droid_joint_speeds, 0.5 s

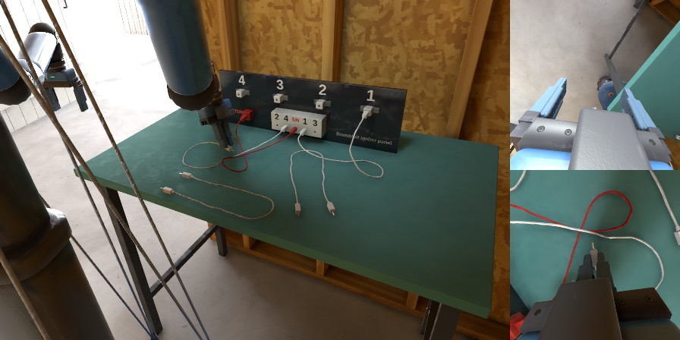R joints -17 25 61 -12 -102 142, 517 -127 39, -20 -28 -94, -81 58 0, 11. L joints 22 27 78 0 -104 -22, 557 408 131, 0 0 -100, 0 -100 0, 94. Torso joints 804. Base. Camera -411 -448 546, 82 21 -53, 21 -98 -7

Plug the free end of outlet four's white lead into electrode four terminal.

[-0.08, -0.03, 0.45, -0.23, -0.13, -1.12, 1.00, 0.00, 0.00, -0.01, 0.00, 0.00, 0.00, 0.00, 0.000, 0.000, 0.000, 0.000]
